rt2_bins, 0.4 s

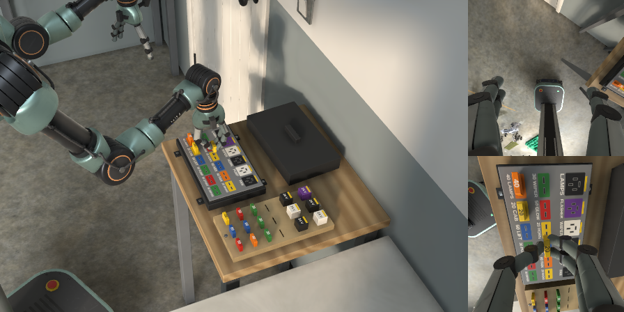R 553 -316 72, 8 -4 -100, 89 -44 9, 2, tips 0 -9 144, 12 10 146, -12 10 146. L 617 70 195, 0 0 -100, 0 -100 0, 126, tips 0 75 145, 12 -74 147, -12 -74 147. Base. Camera -318 -1155 1243, 53 46 -71, 66 -75 1

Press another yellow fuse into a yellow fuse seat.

0 128 134 117 129 127 128 255 128 128 129 128 128 128 128 128 128 128 128 128 128 128 128 0 128 128 128 128 128 128 128 128 128 128 128 128
